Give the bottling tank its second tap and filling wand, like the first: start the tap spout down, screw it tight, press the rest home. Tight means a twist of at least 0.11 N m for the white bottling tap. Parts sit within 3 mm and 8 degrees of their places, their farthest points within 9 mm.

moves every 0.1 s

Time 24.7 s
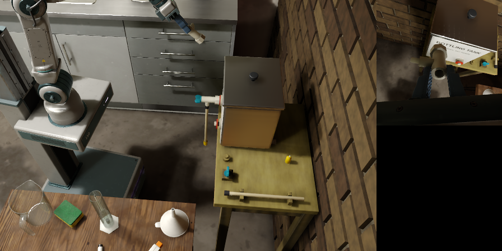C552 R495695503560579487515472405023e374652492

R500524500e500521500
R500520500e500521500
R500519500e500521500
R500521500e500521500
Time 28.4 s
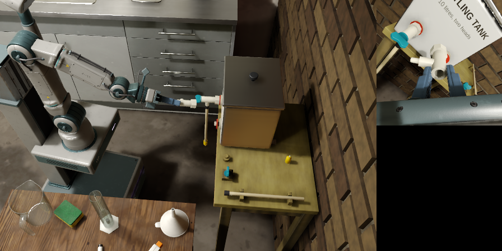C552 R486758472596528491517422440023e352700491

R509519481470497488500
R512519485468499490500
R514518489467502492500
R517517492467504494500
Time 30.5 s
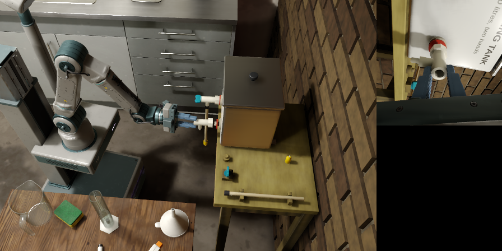C552 R502772462596495474503405530023e394704483

R505500498
R505500499
R505500500
R505500500
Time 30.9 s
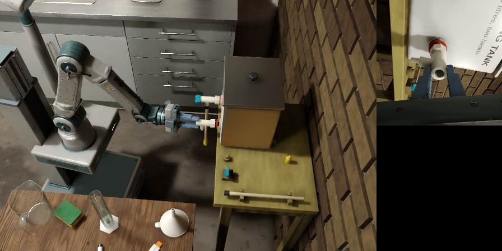C552 R505772461596495473503404529023e395704482

R505500500
R504500500
R504500500
R503499500
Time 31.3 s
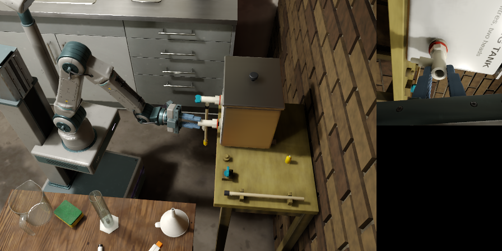C552 R506772461596495473503404529023e396705482

R502499500
R503500500
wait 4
R503499500498500500500
R503499500496500500500
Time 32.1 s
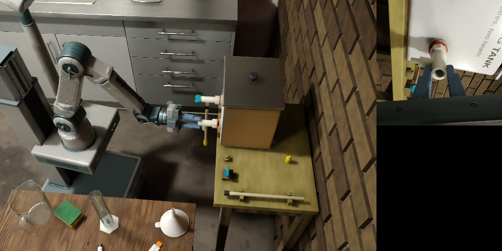C552 R506772461596495473504405530023e396705482

R503499500495500500500
R503499500496500500500
hold
hold
R503500500503500500500
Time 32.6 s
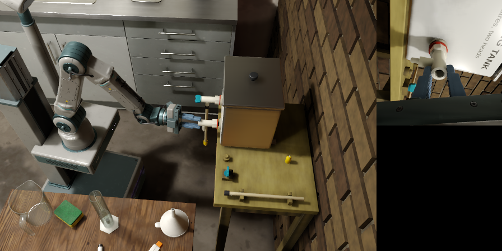C552 R506772461596494474504406534023e397705482

R503500500509500499500
R503500500515500498500
R503500500518499498500
R503500500519499498500
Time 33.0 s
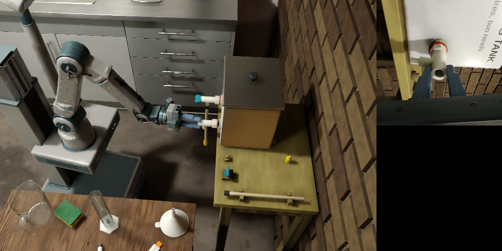C552 R506772461596498473502401513023e395705482

R503500500519500498500
R503500500520500498500
R502500500520500498500
R502500500520500498500
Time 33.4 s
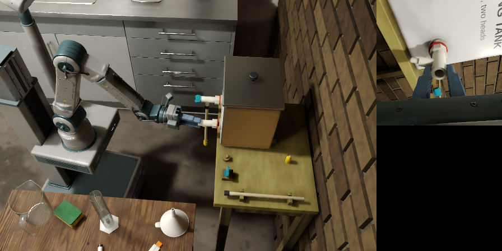C552 R506772461596504473499401484023e393704482

R502500500519500498500
R501500500516500498500
R501500500512500499500
R501500500507500499500
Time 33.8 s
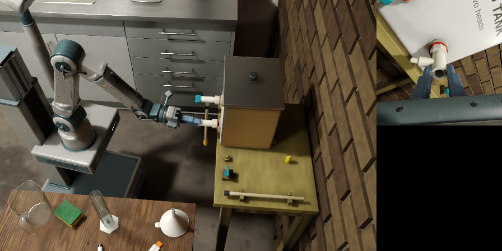C552 R506773461596508474498407464023e391703482

R501500500504500500525
hold
hold
hold
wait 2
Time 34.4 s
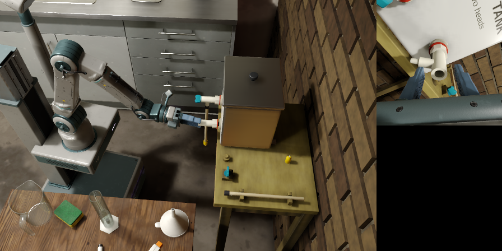C552 R506773461596508474498408462048e390703482

R494500502500499500496
R489499503498499500494
R488499502490497501500
R492501500481495502500
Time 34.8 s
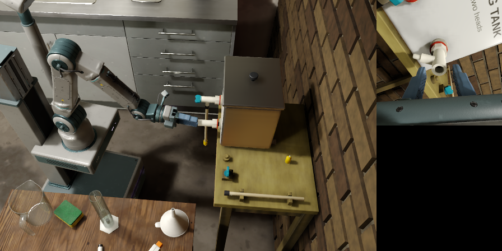C552 R503772462597507476499405467042e388702483

R496501499472492503500
R499500500467491503500
R500500500468491502500
R500500501473492501500
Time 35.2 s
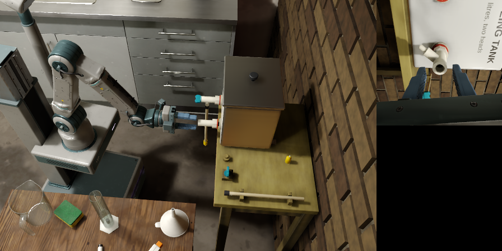C552 R502773462599502487504401516042e389703481

R500500501481495500500
R500499501488497500500
R500500501494498500500
R500499500
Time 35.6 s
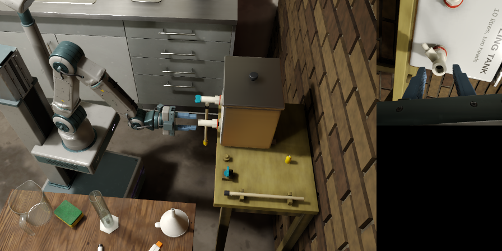C552 R502772462600500492503405532042e390703480

hold
hold
R505500499
R509500499
R512500499500501501500
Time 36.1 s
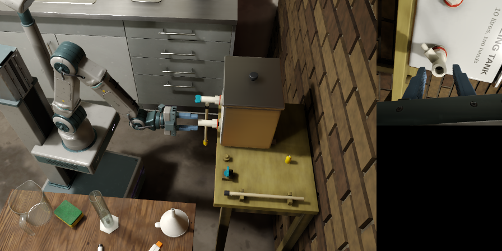C552 R504772462600500492503405532042e392704480

R510500499
R507500499
hold
hold
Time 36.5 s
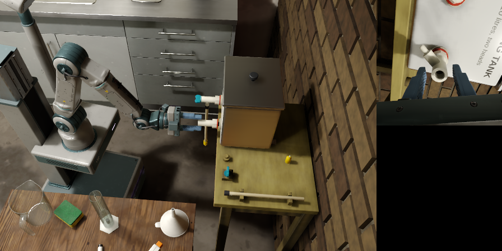C552 R507772462600501491504405532042e394704480

R499500500500500500476
hold
hold
R500500500
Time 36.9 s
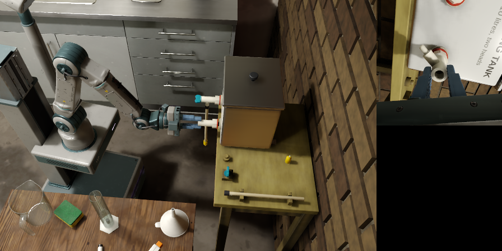C552 R507772462600501491504405532024e393704480

R500500500503500500500
R500500500514500499494
R500500500527500497500
R500500500541500496500
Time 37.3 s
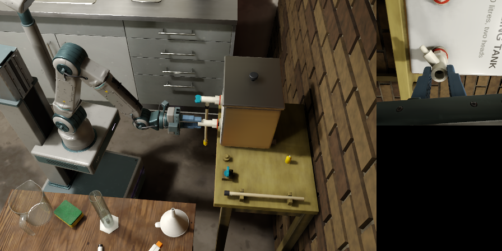C552 R507772462600501491501400504024e393704479

R500500500550500495500
R500500500554500495500
R500500500555500495500e497501492
R500500500555500495500
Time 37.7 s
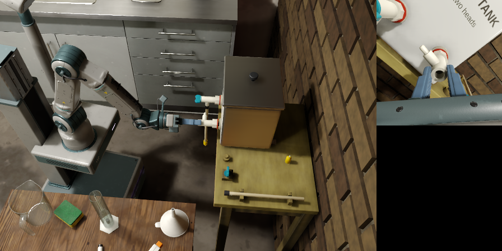C552 R507772462600501491495427432024e393704477

R500500500555500495500
R500500500555500495500
R500500500555500494500
R500500500555500494500
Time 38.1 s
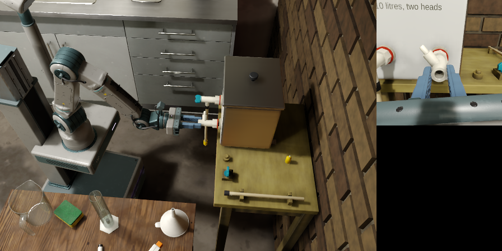C552 R507772462600501491491500400024e392705474

R500500500555500495500
R500500500555500495500
R500500500555500494500
R500500500555500495500
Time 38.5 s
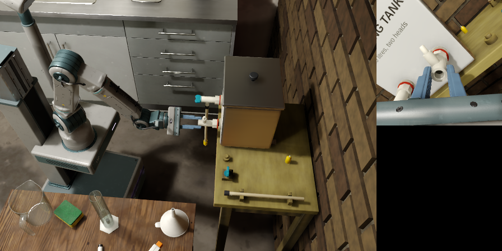C552 R507772462600501491493572431024e391705472

R500500500556500495500e498502488
R500500500556500494500
R500500499555500495500
R500500500555500495500
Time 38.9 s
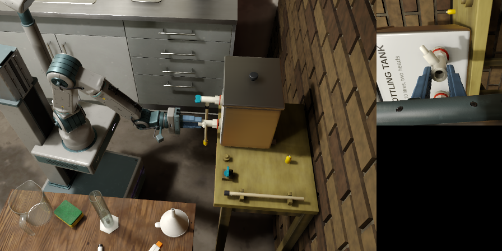C552 R507772462600501491499600506024e390705467

R500501500555501494500
R500501500555501495500
R500501499553500495500
R500501499544500496500
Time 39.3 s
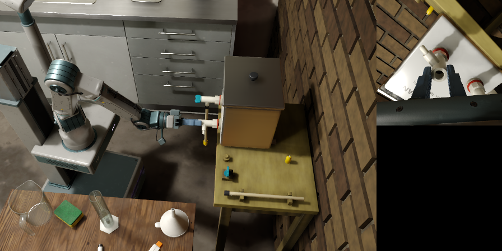C552 R507772462600501491506566575024e390707462

R500501499532500497500
R500501500520500498500
R500501500511500499514
hold
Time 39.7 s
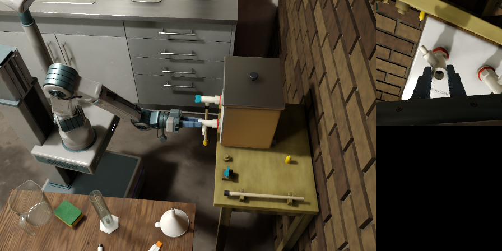C552 R507772462600501491507544590037e389708458

hold
hold
R500499500498500500500
R500499500486500501500
R500500500472500503500
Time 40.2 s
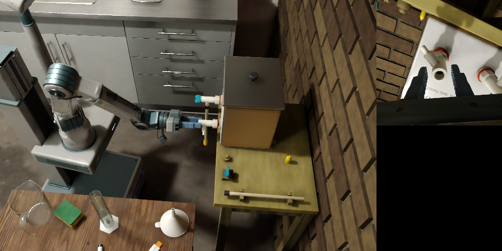C552 R507772462600501491507551586038e389708459

R500500500459500505500
R500500500450500505500
R500499500445500505500
R500500500445500505500
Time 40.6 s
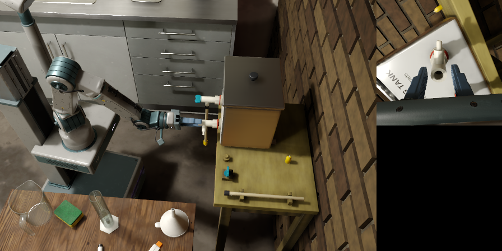C552 R507773462600501491503590543038e390706465

R500499500445500506500
R500500500445500506500
R500500500444500505500
R500500500444500505500
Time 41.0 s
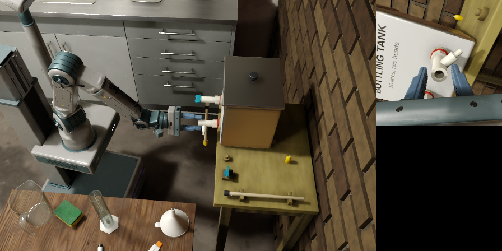C552 R507772462600501491495589454038e391705470

R500500500445500506500
R500500500445500506500
R500500500445500505500
R500499500444500505500
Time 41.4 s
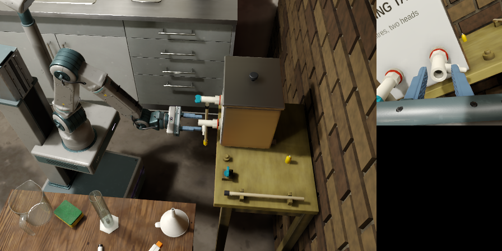C552 R507773462600501491491537407038e392705473

R500499500444500505500
R500500500445500506500
R500501500445501506500
R500500500445500505500
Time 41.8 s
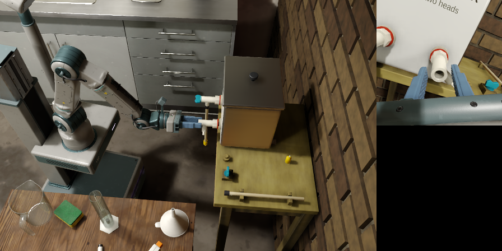C552 R507772462600501491493448415038e393704476

R500500500445500505500
R500500500444500505500
R500500501444500506500
R500500500446500506500
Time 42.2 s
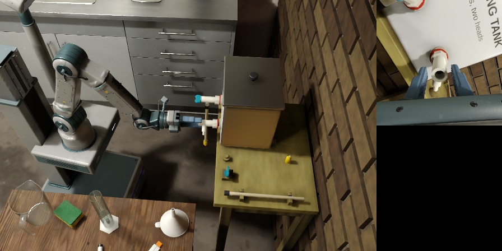C552 R507772462600501491499402480038e393704479

R500500500455500504500
R500500500466500503500e500501499
R500500500481500502500
hold
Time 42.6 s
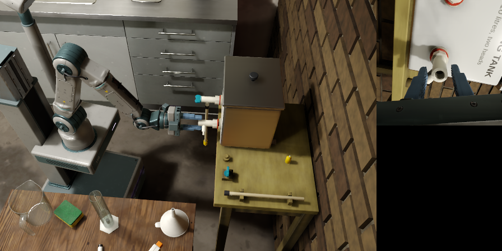C552 R507772462600501491504405531038e393704479

hold
R500500500
R500500500500500500481
hold
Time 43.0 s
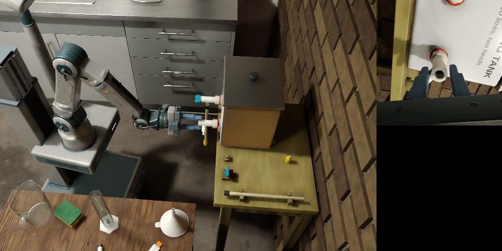C552 R507772462600501491504405532024e393704479

hold
hold
R500500500502500499500
R500500500514500498494
R500500500528500497500
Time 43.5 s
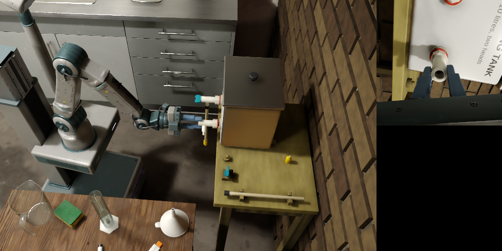C552 R507772462600501491503403524024e393704479

R500500500541500496500
R500500500550500495500
R500500500554500495500
R500500500555500495500
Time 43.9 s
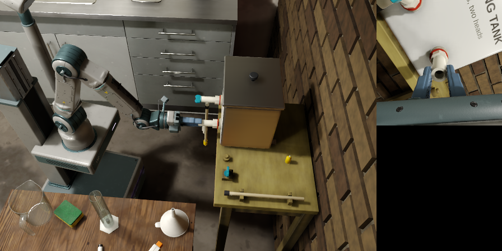C552 R507772462600501491497410457024e393704477

R500500500555500495500
R500500500555500495500
R500500500555500494500
R500500500555500494500
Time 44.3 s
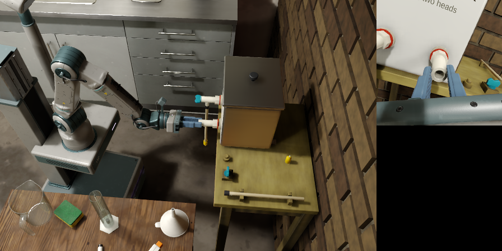C552 R507772462600501491492470405024e392705475

R500500500555500495500
R500500500555500495500
R500500500555500495500
R500500500555500495500e498501489
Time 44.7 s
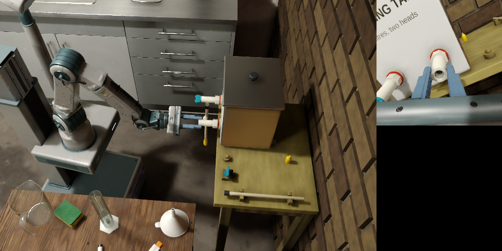C552 R507772462600501491492548413024e392705473

R500500500555500494500
R500500500555500494500
R500500500555500495500
R500500500555500495500
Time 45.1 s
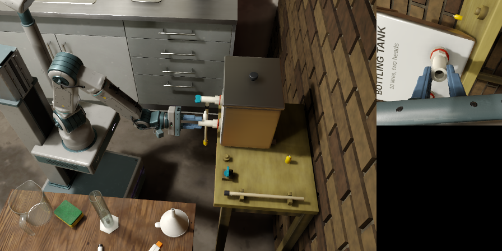C552 R507772462600501491497597475024e391705468

R500501500555500495500
R500501499555500495500
R500501499555501495500
R500501499554501495500
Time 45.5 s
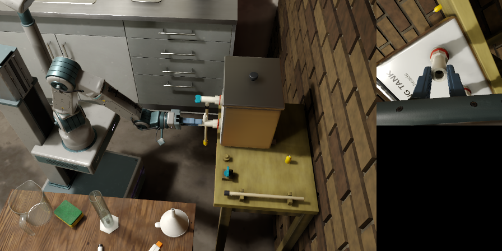C552 R508772462600501491504585553024e390706464

R500501499544500496500
R500501499532500497500e497504486
R500501500520500498500
R500501500511500499514
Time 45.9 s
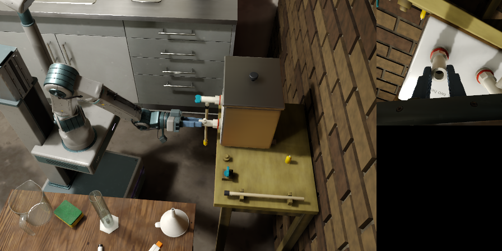C552 R508772462600501491507548588024e389708458

hold
hold
R500499500500500500500
R500499500498500500500
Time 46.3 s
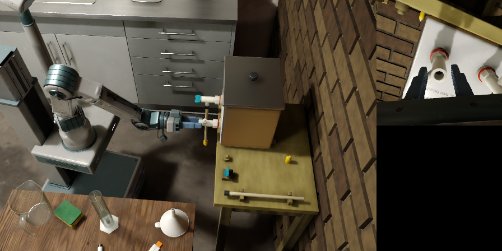C552 R508772462600501491507544589038e389708458

R500500500486500501500
R500500500472500503500
R500500500459500504500
R500499500450500505500
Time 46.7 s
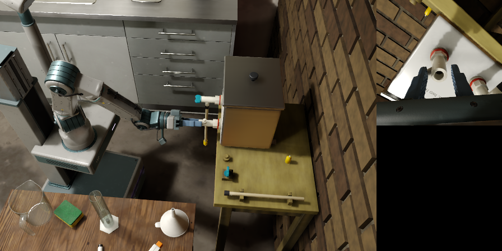C552 R507772462600501491505574567038e390707462

R500500500446500506500
R500500500445500506500
R500500500444500505500
R500500500444500505500
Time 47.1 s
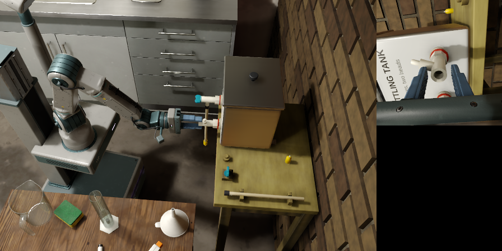C552 R508772462600501491499600493038e391706468

R500500500445500506500
R500499500445500506500
R500500500445500505500
R500500500445500505500
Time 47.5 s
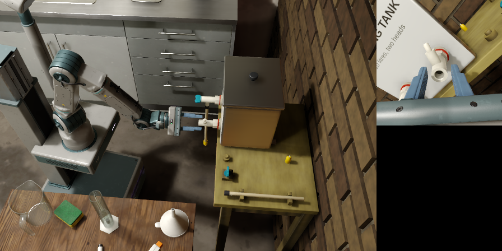C552 R508772462600501491493563423038e392705472

R500500500444500505500
R499499500444500506500
R500500500445500506500
R500500500445500505500
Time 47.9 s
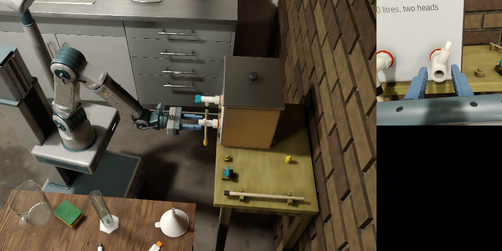C552 R507772462600501491492486401038e392704475

R500500500445500505500
R500500500445500505500
R500500500444500505500
R500501500444501506500
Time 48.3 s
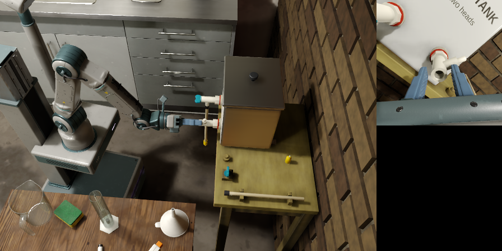C552 R508772462600501492496418443038e393704477

R500500500445501506500
R500499500447500505500
R500500500455500504500
R500500500466500503500
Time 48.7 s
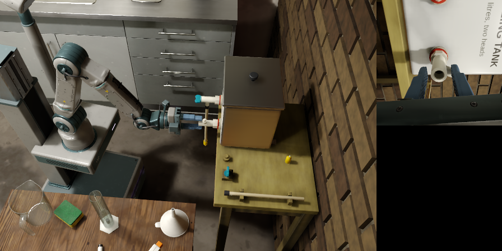C552 R507772462600501491502401515038e394704480

R500500500481500502500
R500500499493500501500
hold
hold
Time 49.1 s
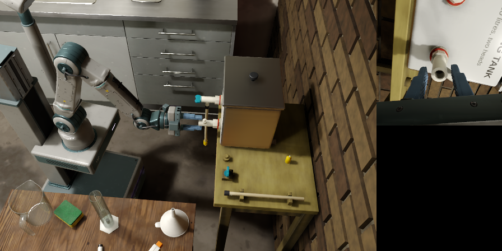C552 R507772462600501491504405532038e394704480

R500500500501500500481
hold
hold
hold
